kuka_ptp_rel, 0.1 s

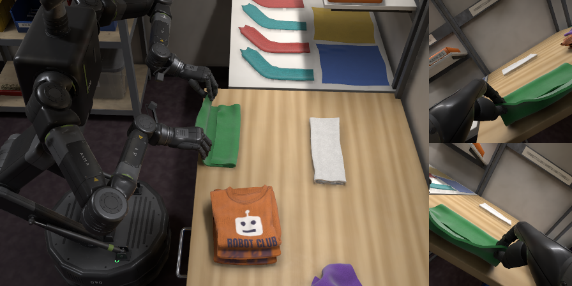R joints 62 54 -87 138 -3 -75 93, 432 -126 865, 41 17 -90, 91 3 42, 0, tips 15 38 125, 22 49 125, 6 50 125, -12 47 122, -28 49 109. L joints 66 50 -91 136 -2 -77 95, 441 110 869, 42 -17 -89, -90 3 -43, 0, tips 16 -41 125, 22 -52 126, 7 -56 128, -13 -47 121, -28 -49 109. Torso joints 248. Base. Camera 511 -1157 2009, -3 68 -74, 100 4 0

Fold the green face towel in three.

R: PTP_REL {A1 2.01, A2 -0.25, A3 1.02, A4 -1.36, A5 6.05, A6 0.75, A7 -1.54}
L: PTP_REL {A1 1.91, A2 -0.29, A3 1.13, A4 -1.51, A5 6.22, A6 0.99, A7 -1.48}
L: GRIP(0.4)
